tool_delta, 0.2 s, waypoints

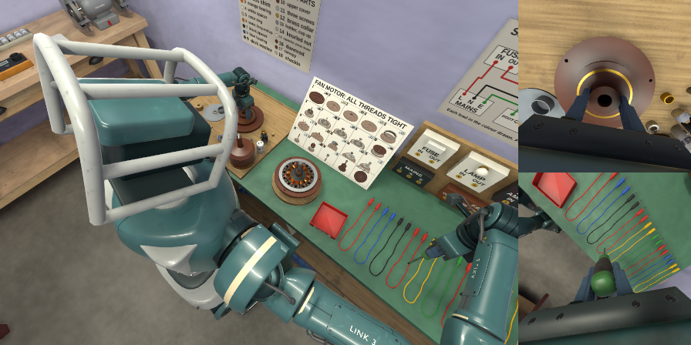R 440 656 155, 0 100 0, 94 0 35, 29. L -98 875 873, -1 100 0, 62 0 -78, 51. Base. Camera 928, -3 85 52, 100 3 0

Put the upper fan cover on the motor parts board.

R499500499500500500472 L500501502500500500490 B500500500
